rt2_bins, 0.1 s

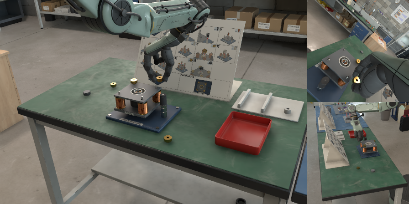R 630 125 123, 2 1 -100, -38 92 0, 16, tips 20 37 148, 32 72 150, 9 73 150, -13 52 67. Base. Camera -84 -589 565, 61 64 -47, 71 -71 -5

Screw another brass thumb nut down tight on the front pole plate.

0 121 126 132 127 127 161 252 128 128 128 128 128 128 128 128 128 128 128 128 128 128 128
